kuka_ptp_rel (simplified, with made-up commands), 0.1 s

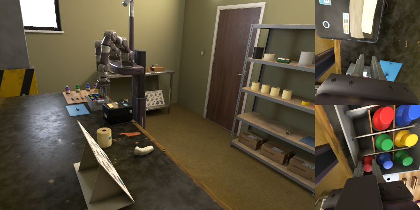R joints -46 63 11 109 -3 -3 -39, 288 48 967, 0 1 -100, 100 -4 0, 27. L joints 35 39 18 107 -1 16 -125, 358 396 1082, 0 0 -100, 100 -1 0, 22. Torso joints 954. Base. Camera 833 2115 1622, -48 -81 -33, -87 49 5

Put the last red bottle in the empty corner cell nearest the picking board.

R: PTP_REL {A1 -0.01, A2 -0.18, A3 -0.06, A4 0.17, A5 -0.24, A6 0.05, A7 0.29}
R: GRIP(39.6)
